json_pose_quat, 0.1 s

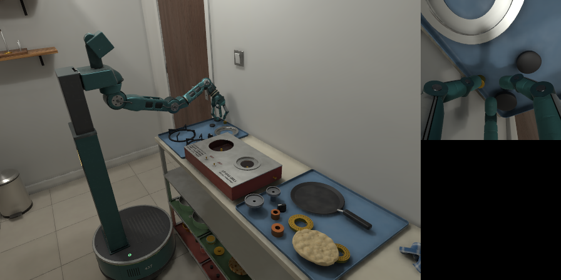R 712 -48 59, 12 0 -99, -45 89 -5, 30, tips 0 -25 152, 20 11 151, -20 12 151. Base. Camera -194 -1537 789, 43 78 -46, 86 -51 -7
{"arm": {"position": [0.712, -0.048, 0.059], "rotation": [0.057, -0.230, 0.971, -0.014], "gripper": 0.030, "thumb": [0.000, -0.025, 0.152], "index": [0.020, 0.011, 0.151], "middle": [-0.020, 0.012, 0.151]}, "base": [0.000, 0.000, 0.000]}

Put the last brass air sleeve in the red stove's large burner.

{"arm": {"position": [0.725, -0.049, 0.058], "rotation": [0.068, -0.260, 0.963, -0.018], "gripper": 0.024, "thumb": [0.000, -0.024, 0.152], "index": [0.019, 0.011, 0.151], "middle": [-0.019, 0.012, 0.151]}}
